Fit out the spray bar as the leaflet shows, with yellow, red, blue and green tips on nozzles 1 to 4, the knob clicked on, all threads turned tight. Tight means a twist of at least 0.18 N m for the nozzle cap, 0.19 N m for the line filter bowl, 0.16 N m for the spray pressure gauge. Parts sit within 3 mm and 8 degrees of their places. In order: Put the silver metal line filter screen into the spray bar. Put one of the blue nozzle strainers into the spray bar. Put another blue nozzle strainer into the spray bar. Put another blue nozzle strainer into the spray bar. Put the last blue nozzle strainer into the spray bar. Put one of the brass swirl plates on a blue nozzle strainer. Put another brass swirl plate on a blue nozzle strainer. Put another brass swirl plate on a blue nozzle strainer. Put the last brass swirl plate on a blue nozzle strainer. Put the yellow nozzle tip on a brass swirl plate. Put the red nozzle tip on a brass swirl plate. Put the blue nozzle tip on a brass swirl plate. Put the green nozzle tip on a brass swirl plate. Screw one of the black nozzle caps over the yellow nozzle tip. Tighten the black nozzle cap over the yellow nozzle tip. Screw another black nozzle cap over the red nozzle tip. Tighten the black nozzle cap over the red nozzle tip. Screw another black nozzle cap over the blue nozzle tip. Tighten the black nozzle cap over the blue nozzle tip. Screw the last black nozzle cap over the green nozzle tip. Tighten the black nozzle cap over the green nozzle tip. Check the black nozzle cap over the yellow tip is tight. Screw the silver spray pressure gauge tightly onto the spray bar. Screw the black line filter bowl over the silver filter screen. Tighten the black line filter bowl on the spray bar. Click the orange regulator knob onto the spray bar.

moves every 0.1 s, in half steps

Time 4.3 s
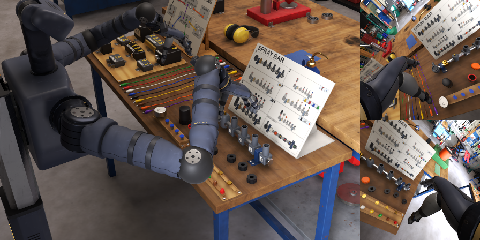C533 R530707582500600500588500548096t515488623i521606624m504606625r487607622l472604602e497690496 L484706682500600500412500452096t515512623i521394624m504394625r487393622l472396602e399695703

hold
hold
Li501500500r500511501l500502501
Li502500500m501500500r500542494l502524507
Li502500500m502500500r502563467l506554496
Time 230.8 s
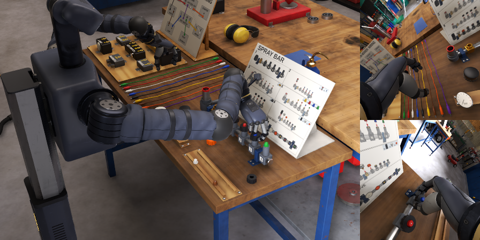C533 R554754617501600501562500421021t517528624i523561624m507568625r490543556l478542551e515704559 L473727708500600500420500440060t515491624i524416625m506415626r490460566l479461560e375680719

R493500496499494502500t498516495i500498499m499488495
R488500492499490502500t499506499i500499500m500495499e506492481
R488500492499486502500t500499500i500501500m500501500e509486480
R490500492499486502500t498498500i500501500m500502500e508488484
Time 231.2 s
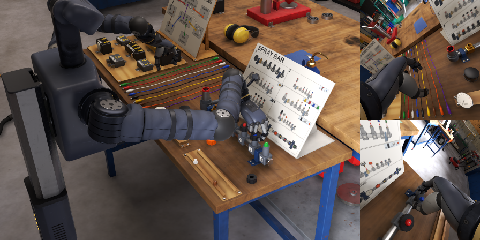C533 R554754616501600501566500425024t519527624i524563624m507569626r490543556l478542551e516702557 L473727708500600500420500440060t515491624i524416625m506415626r490460566l479461560e375680719

R491500495499490502500t497497500i499502500m500503500
Rt498497500i499502500m500504500
Rt497494500i499509500m500506500r500498503l500499501
Rt497494500i500510500m500504500r500498506l501497503
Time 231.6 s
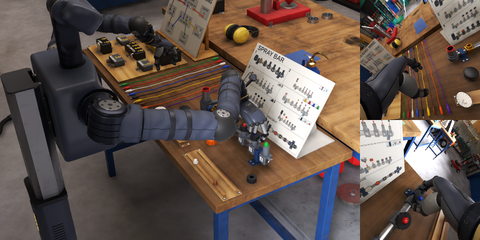C533 R553754615500600501569500428032t517523625i523567625m507573625r490543556l478542551e517702555 L472727708500600500420500440060t515491624i524416625m506415626r490460566l479461560e375681719

Rr500498506l501498506
Rt499499500i501503501r500500503l500499504
Rr500500502l500500502
Ri500499500r500500502l500500502
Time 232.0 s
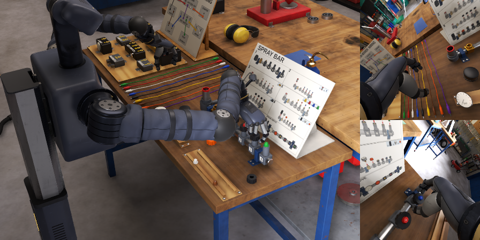C533 R553755615500600501569501428043t515518625i524576626m507576625r490540563l478540556e517702555 L472727708500600500420500440060t515491624i524416625m506415626r490460566l479461560e375680719

Rr500500502
Rr500500502
Rr500500502l501500502
hold
R500496500t500499500i500501500
R500488500e504484501
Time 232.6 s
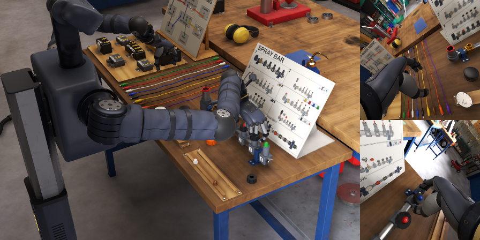C533 R553754615500600501569501428043t515518625i523575625m507576625r490540566l479539559e517701555 L472727708500600500420500440060t515491624i524416625m506415626r490460566l479461560e375681719

R500478500500492500500e508472494
R500472500500478500500e511468480
R499470497500466500500e512470470
R499470496500462500500
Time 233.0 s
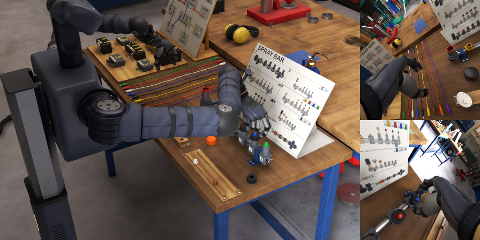C533 R553748616500600500581500442044t515517625i523576625m507576625r490540566l479539559e519695552 L472727708500600500420500440060t515491624i524416625m506415626r490460566l479461560e375681719

R499474489500464500500
R498478482500464500500
R495482473500464500500
R493486466499464502500
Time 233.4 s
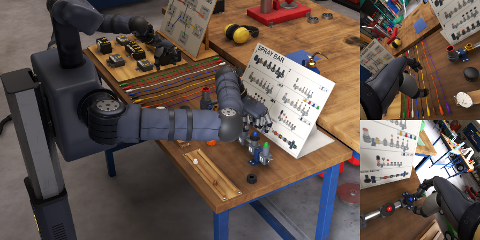C533 R552744611500600500594500466044t515517625i523576625m507576625r490540566l479539559e521692541 L473727708500600500420500440060t515491624i524416625m506415626r490460566l479461560e375681719

R493492459499464502500
R492496455500462500500
R491502452500462500500
R489508452500464500500
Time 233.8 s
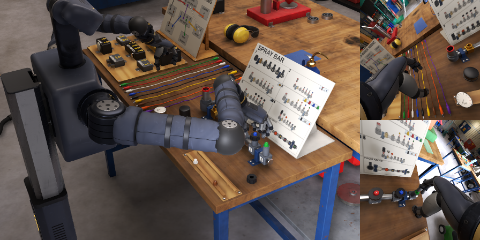C533 R550743601500600499600500493044t515517625i523576625m507576625r490540566l479539559e520691524 L472727708500600500420500440060t515491624i524416625m506415626r490460566l479461560e375681719

R490512454502464501500
R492516455502464501500
R492520457500464500500
R491524459500464500500
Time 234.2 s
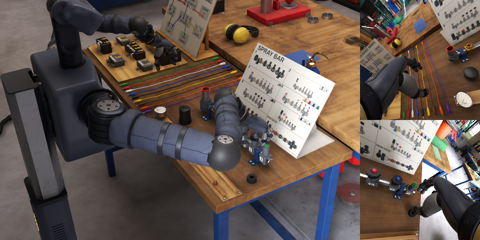C533 R548747592500600500598500521044t515517625i523576625m507576625r490540566l479539559e516691508 L472727708500600500420500440060t515491624i524416625m506415626r490460566l479461560e375681719

R492526461500464500500
R491530463500464500500
R493534466500464500500
R495538471502464501500
